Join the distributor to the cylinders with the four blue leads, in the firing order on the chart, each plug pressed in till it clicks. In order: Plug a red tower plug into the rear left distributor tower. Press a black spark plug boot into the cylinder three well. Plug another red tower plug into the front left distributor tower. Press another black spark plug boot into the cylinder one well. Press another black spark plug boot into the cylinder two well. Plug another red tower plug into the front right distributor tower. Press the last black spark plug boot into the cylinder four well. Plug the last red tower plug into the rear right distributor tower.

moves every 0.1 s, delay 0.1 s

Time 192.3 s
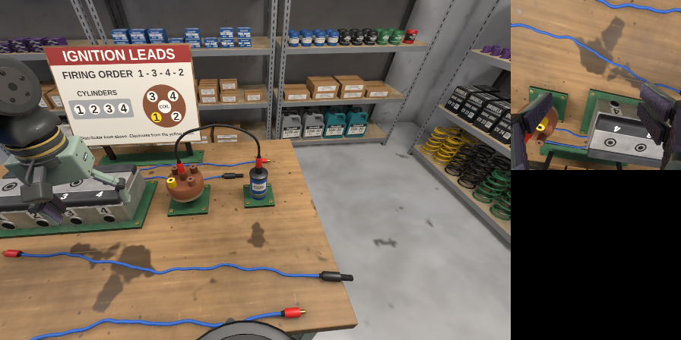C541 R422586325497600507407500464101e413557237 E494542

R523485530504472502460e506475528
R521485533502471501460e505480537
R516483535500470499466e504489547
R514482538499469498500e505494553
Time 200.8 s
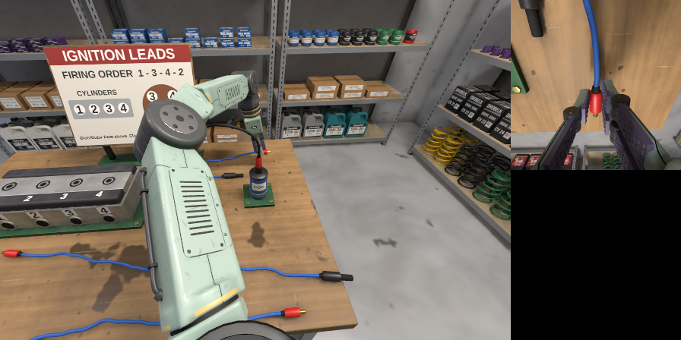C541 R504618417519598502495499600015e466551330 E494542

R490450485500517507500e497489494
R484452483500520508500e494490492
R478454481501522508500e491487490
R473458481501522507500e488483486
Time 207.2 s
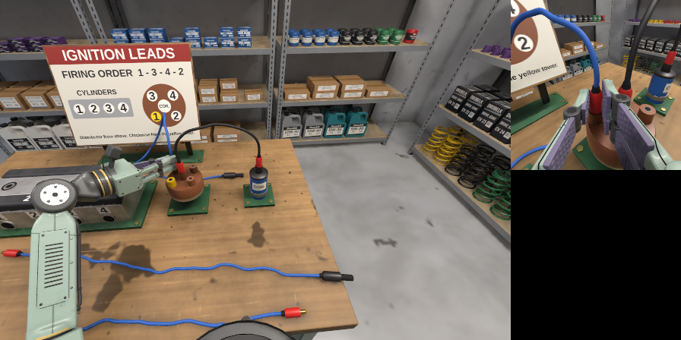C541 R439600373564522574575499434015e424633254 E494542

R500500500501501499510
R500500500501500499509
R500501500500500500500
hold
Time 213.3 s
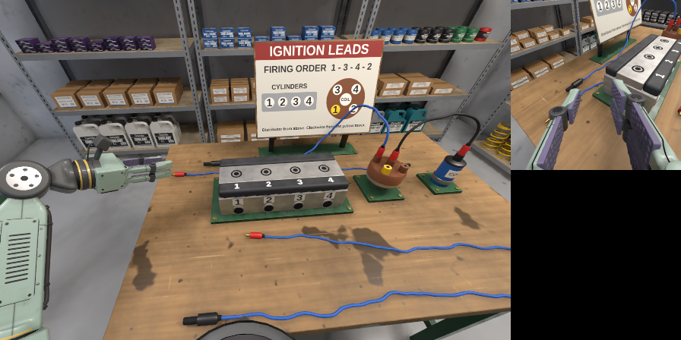C541 R437595364566538565570500429040e419622252 E494542

B500536500
B501535499
B501533499
B501531500
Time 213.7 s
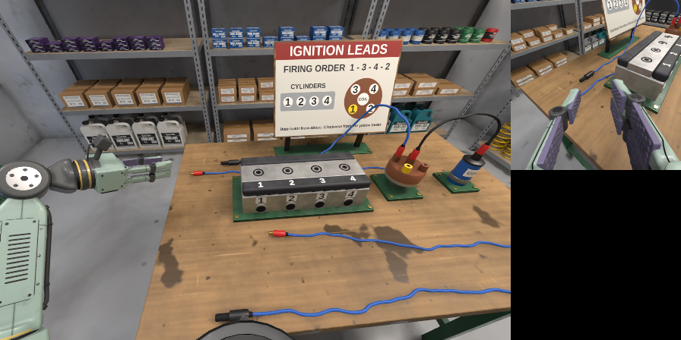C541 R437595364566538565570500429040e419622252 E494542

B500529500
B500528500
B501527500
B501525500
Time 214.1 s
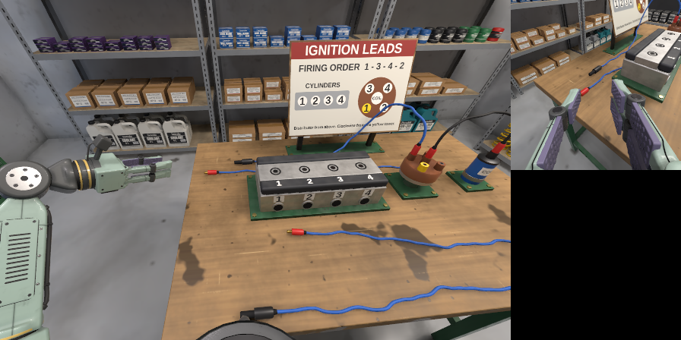C541 R437595364566538565570500429040e419622252 E494542

B500523500
B500521500
B501519500
B501516500
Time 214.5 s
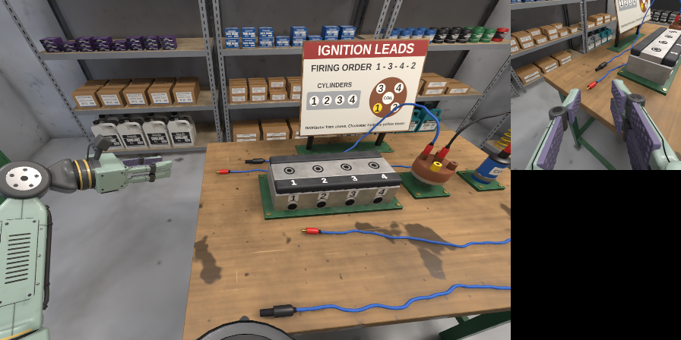C541 R437595364566538565570500429040e418622252 E494542

B500514500
B500512500
B500510500
B500508500
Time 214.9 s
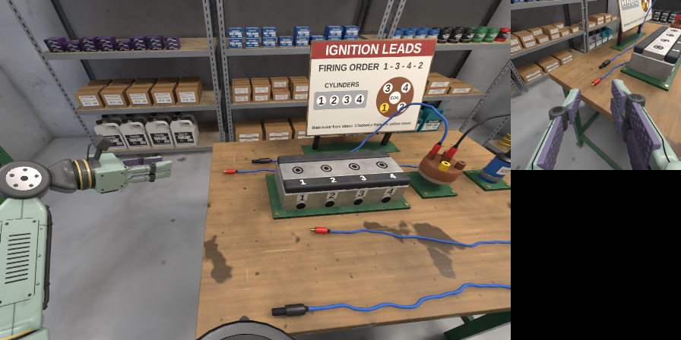C541 R437595364566538565570500429040e418622252 E494542

B500506500
hold
B500501500
hold
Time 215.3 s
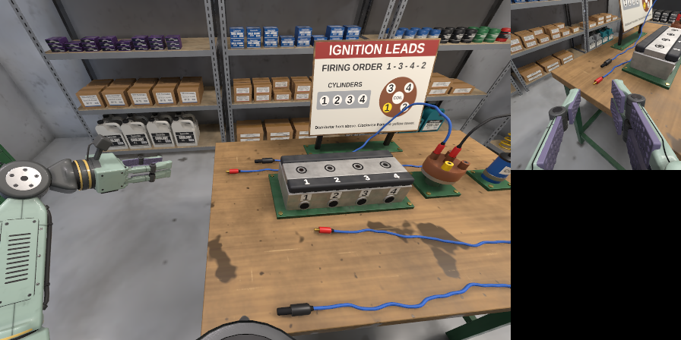C541 R437595364566538565570500429040e417621252 E494542

hold
R502501501
R512503507497502503500
R523505515494505506500
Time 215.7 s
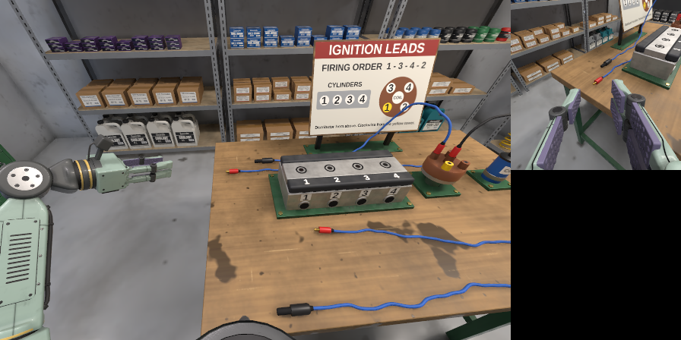C541 R438595365566539565570500429040e417622252 E494542

R533507522491508511500
R540508527489510515500
R543508527488511516500
R544508528488511517500
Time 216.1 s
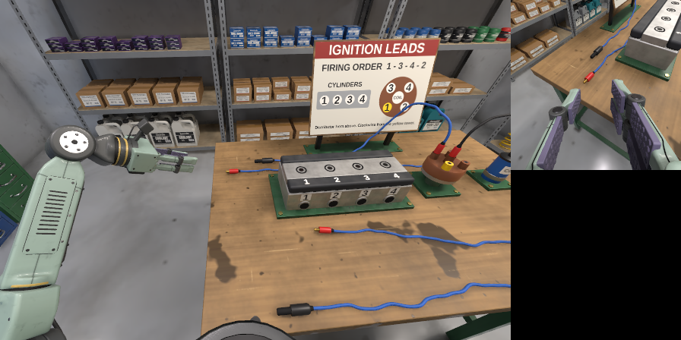C541 R454598375565559549560500420040e414610264 E494542

R543508528489511518500
R542508528489511518500
R543508528490511519500
R542510528492510519500
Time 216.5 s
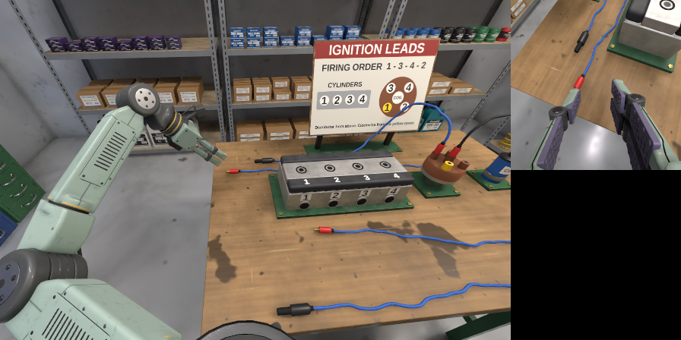C541 R472602387552581525545499411040e417591289 E494542

R542511528493510520500
R542511529493511521500
R542510529494511521500
R540510528495510520500
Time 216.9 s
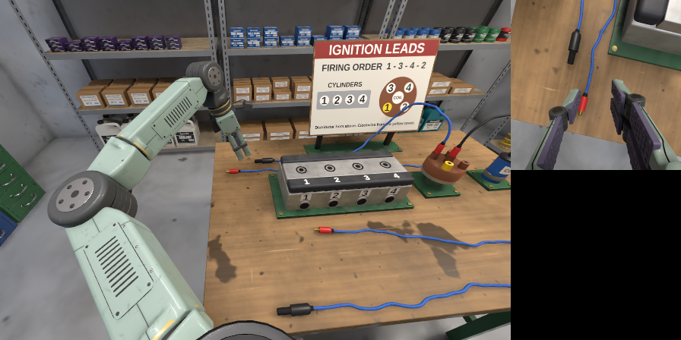C541 R491606400528596508529499404040e433575314 E494542

R542508529496511521500
R543506530497511521500
R542504529498510521500
R538505526499510519500
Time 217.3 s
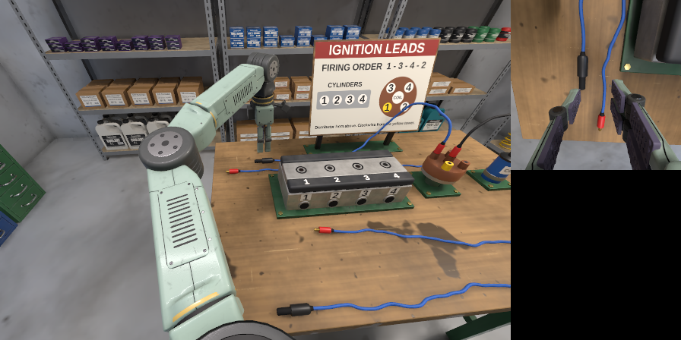C541 R509609412498600499513499401040e463565333 E494542

R525508518500507514500
R513511511501504509500
R505509506
R501504502501501501500
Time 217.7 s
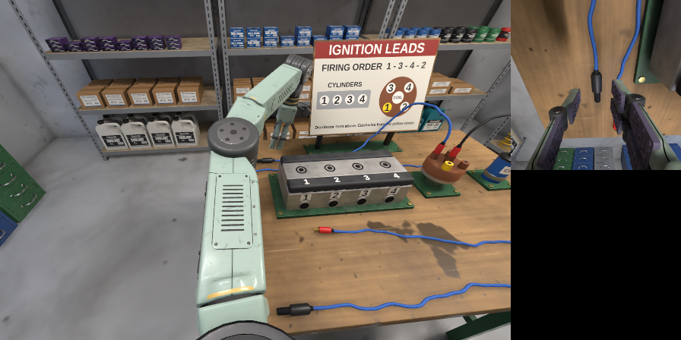C541 R519613419480598499504500400040e490564340 E494542

hold
hold
R497513500500498500500
R494524499500497500500
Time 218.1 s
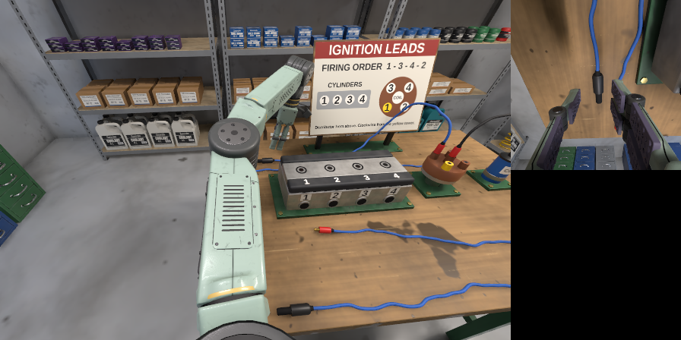C541 R519613419479598500504500400040e490565340 E494542

R492530498500496500500
R492528498500496500500
R494524498
R496517499
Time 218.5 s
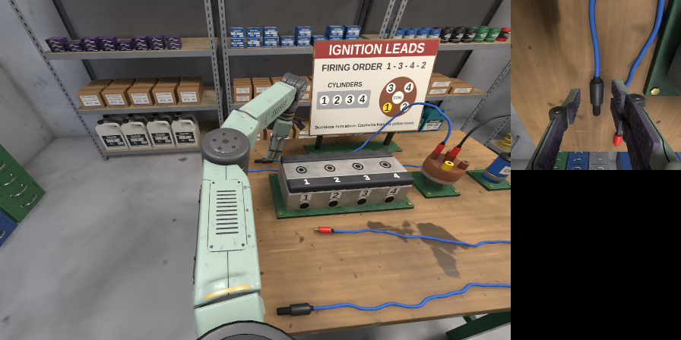C541 R515626419479598498510500400040e486570340 E494542

R497513500
R497512500
R498507500
hold
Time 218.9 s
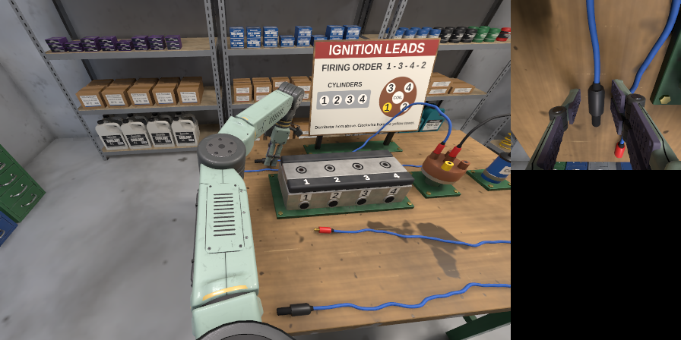C541 R514632418479598498509500400040e483573340 E494542

R500500500
R500500500500500500460
hold
hold
hold
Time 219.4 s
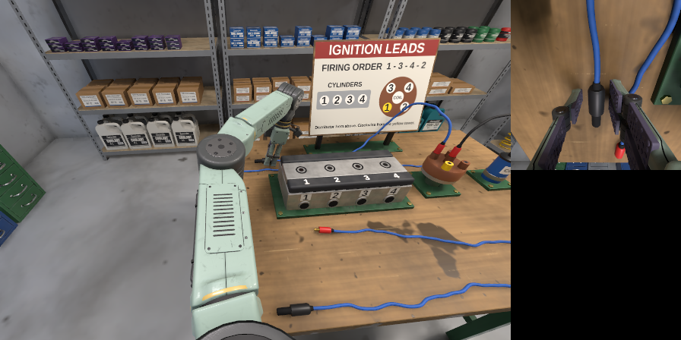C541 R514632418479598498510500400031e483574340 E494542

hold
hold
hold
hold
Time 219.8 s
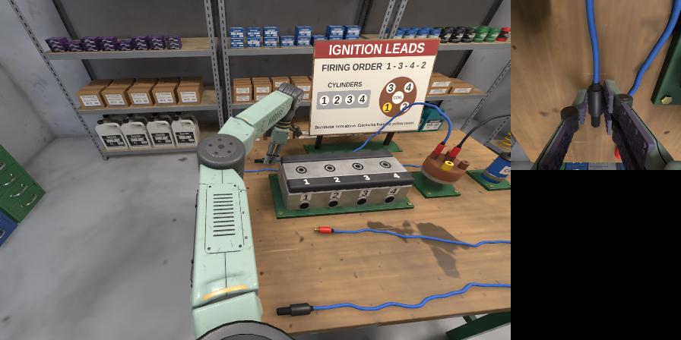C541 R514632418479598498510500400019e483574340 E494542

hold
hold
hold
hold
R501487500500499499500
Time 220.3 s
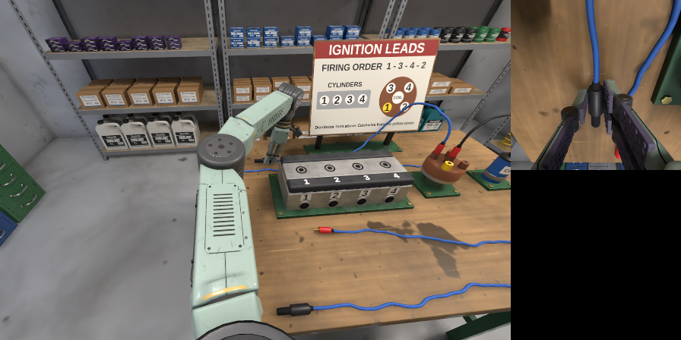C541 R514632418479598498510500400019e483574340 E494542

R501472499500498499500
R501458498500495499500
R503450497500490497500
R506446495501485496500
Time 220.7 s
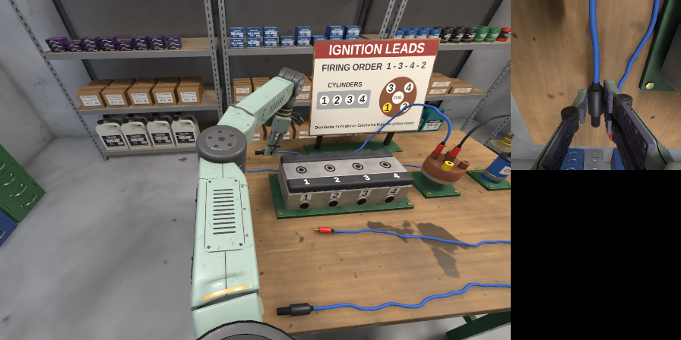C541 R515618418481598497516500401019e484568340 E494542

R508448494501482495500
R511449494502480493500
R514451494503479492500
R517453493504478492500
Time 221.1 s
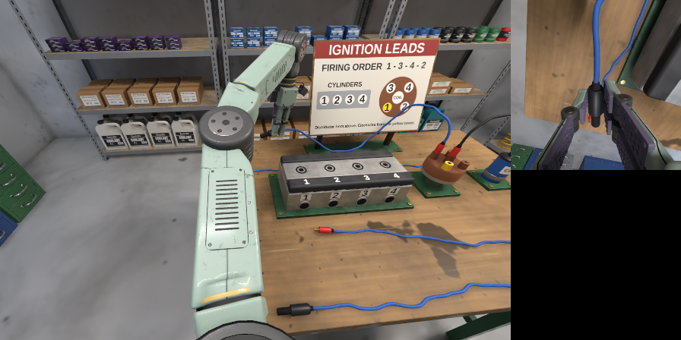C541 R519595415491600496543500410019e488558338 E494542

R520458494506478491500
R525462495508479490500
R529466495509480489500
R533471495511481489500
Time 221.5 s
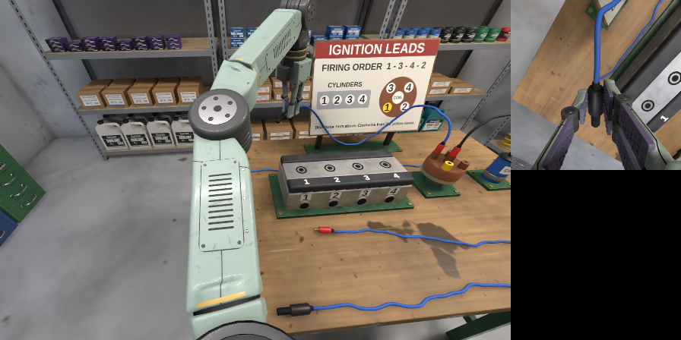C541 R528577413505600506569501428019e487549335 E494542

R536475495512481490500
R540480495513482490500e489495496
R543484494514483490500
R545489491515483491500e495499499
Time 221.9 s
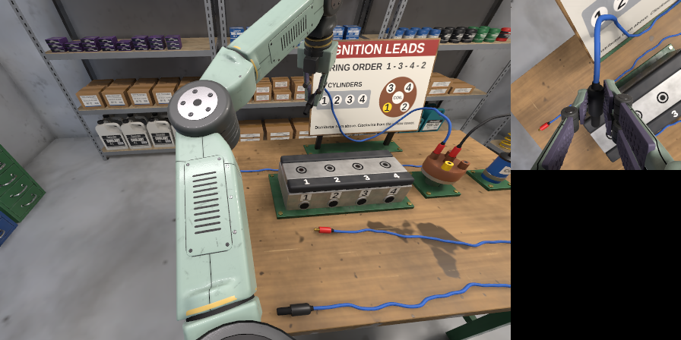C541 R545567411515595527587501450019e481545332 E494542

R546491487515482493500e503503502
R546496483515482494500e511508506
R544500479514482496500e516505505
R540505472514483497500e520506506
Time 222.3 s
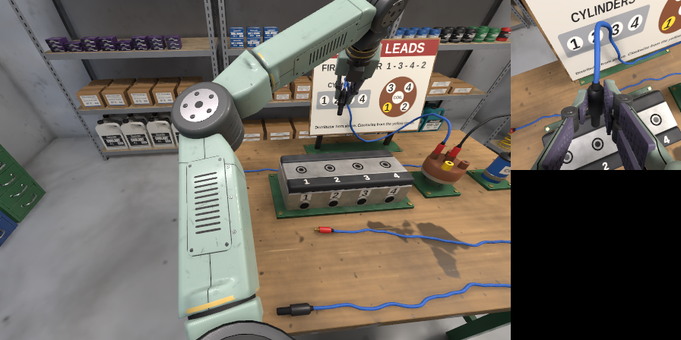C541 R565564404513584552597500476019e482546333 E494542

R535508466515484498500e520503504
R528513460518486498500e514499501
R518516456520489499500
R508520455521492500500
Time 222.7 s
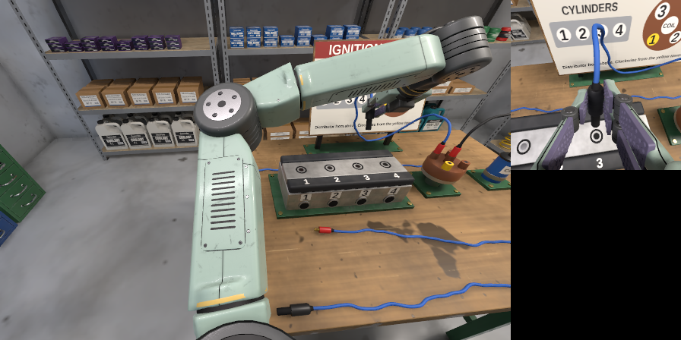C541 R579568388501568574600500498019e490547335 E494542

R502523456522494500500
R498525463523495501500
R496527472523496502500
R496528495519497502500
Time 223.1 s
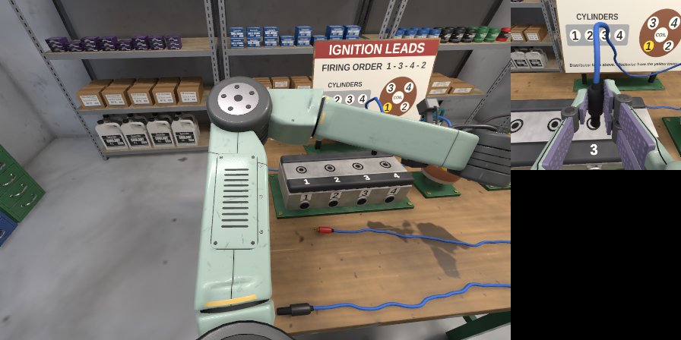C541 R580578371495538592600500506019e495544334 E494542

R496528515514497501500e514506503
R496522523508498501500e507504502
R498511520e500502501
R499504511
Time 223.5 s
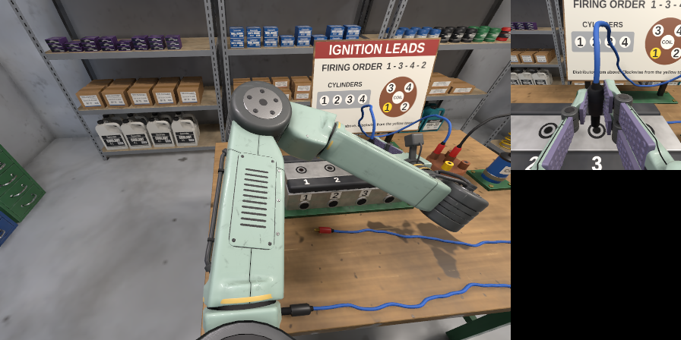C541 R578589376491520597600500509019e501546335 E494542

hold
hold
hold
R500506500
R501512501501499499500
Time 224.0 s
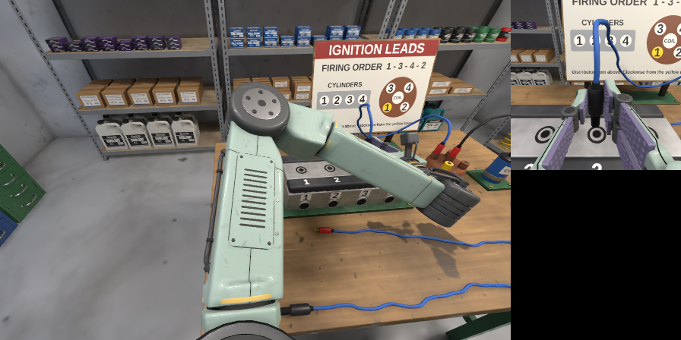C541 R578589378491521597600500509019e500547335 E494542

R502512501
R501510500
R500509499
R500508500
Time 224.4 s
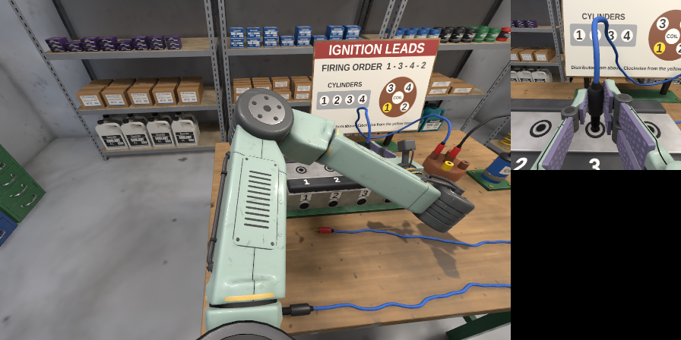C541 R579594378490520597600499510019e502550336 E494542

R500507500
R500507500
hold
hold
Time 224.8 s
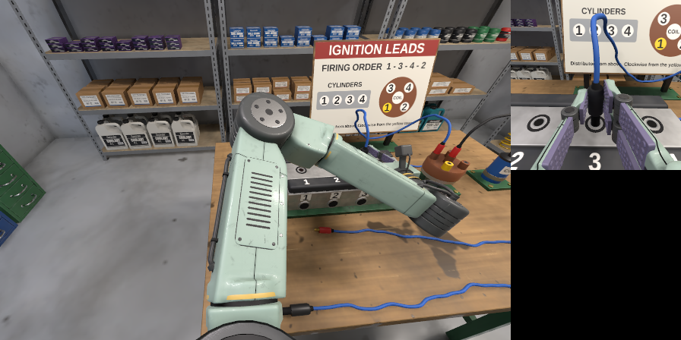C541 R579597378491520598600499510019e503552337 E494542

hold
R500505500
R500510500499500500500
R500513500
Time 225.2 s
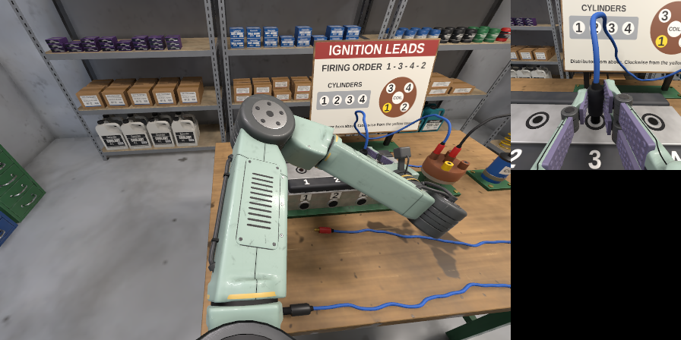C541 R579599378491520597600499510019e503552337 E494542

R500515501
R500515501498500500500
R500518501
R500514501
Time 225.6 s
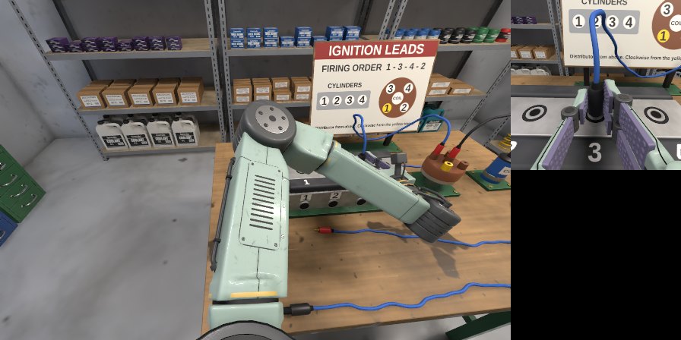C541 R579603378491521597599499510019e504555338 E494542

hold
hold
hold
R500505501498501500500
R500501501499501500500
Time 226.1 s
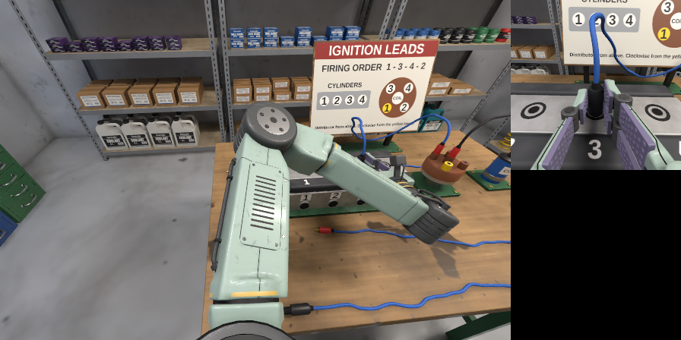C541 R579604378491520598600499510019e504556339 E494542

R500499500
R500497500500500500500
hold
hold
R500498500
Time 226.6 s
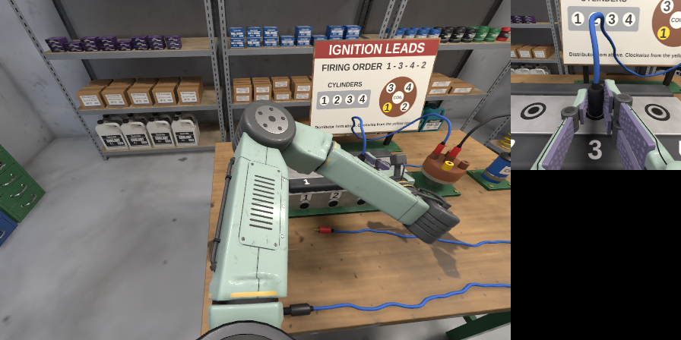C541 R579603378491521597600499509019e503555338 E494542

R500499500501500500510
R500500500501500500509
R500500500500500500500
hold
